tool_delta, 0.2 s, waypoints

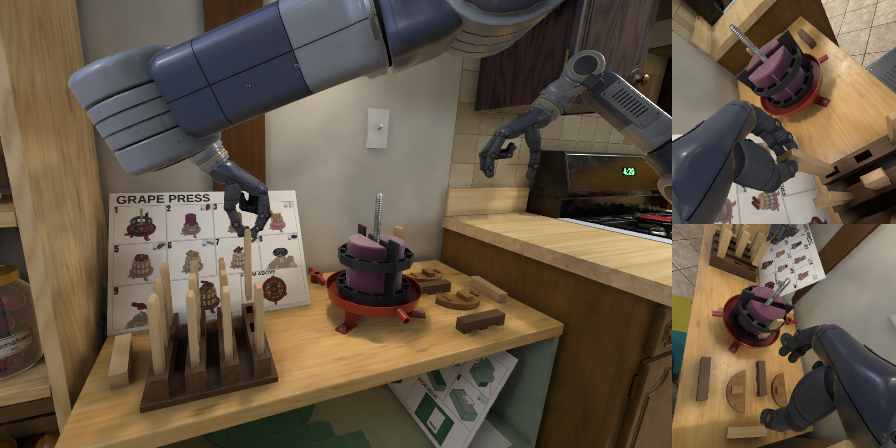R 386 40 718, 0 100 0, -99 0 13, 69, tips 15 4 124, 24 89 126, 6 88 125, -10 40 66, -21 39 59. L -167 165 612, -1 100 0, -93 0 -38, 7, tips 15 -34 124, 24 -55 126, 6 -56 125, -10 -40 61, -21 -40 55. Base. Camera 383, 1 23 97, 100 -4 0

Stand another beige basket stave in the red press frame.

R500500500500500499500t500500500i500500500m500500500r500500500l500500500 L497473461500500490493t502481494i497509497m500508496r500499497l500499498 B500499500
